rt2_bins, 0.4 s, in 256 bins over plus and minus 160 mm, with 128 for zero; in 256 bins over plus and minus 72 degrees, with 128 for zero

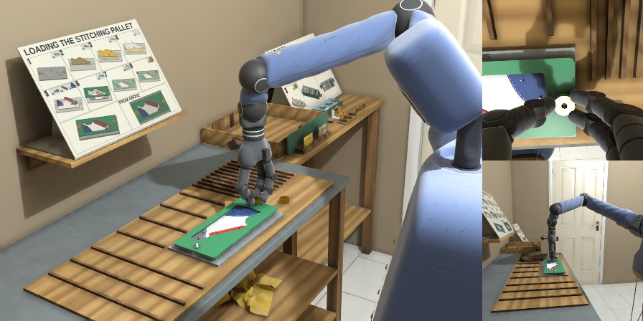R 688 -396 60, -1 1 -100, -13 -99 0, 17, tips 0 -21 176, 15 19 177, -15 19 177. Base. Camera -132 906 826, 51 -77 -39, -84 -54 -3

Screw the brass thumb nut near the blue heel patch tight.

0 129 127 128 128 128 55 251 128 128 128 128 128 128 128 128 128 128 128 128
